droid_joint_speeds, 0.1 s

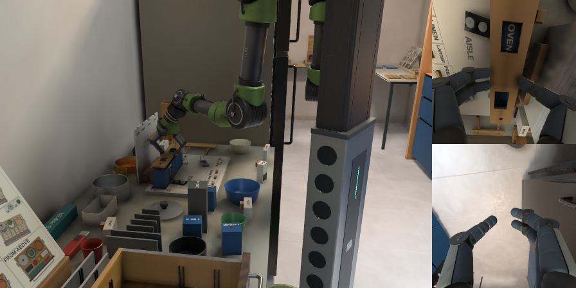R joints 67 2 97 -40 -93 -101, 172 -619 150, 0 0 -100, 88 48 0, 23, tips 0 -21 146, 12 20 147, -12 20 147. L joints -12 0 93 -30 -63 -131, 516 177 109, 1 1 -100, 87 50 1, 38, tips 0 28 129, 12 -27 131, -12 -27 131. Torso joints 838. Base. Camera -543 1169 640, 60 -73 -32, -77 -63 0

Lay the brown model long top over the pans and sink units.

[0.00, 0.00, 0.00, 0.00, 0.00, 0.00, 0.81, 0.000, 0.000, 0.000, 0.000, 0.000, 0.000, 0.000, 0.000, 0.000, -0.01, -0.03, 0.00, -0.02, 0.09, 0.01, 0.81, 0.000, 0.000, 0.000, 0.000, 0.000, 0.000, 0.000, 0.000, 0.000, 0.000, 0.000, 0.000, 0.00]
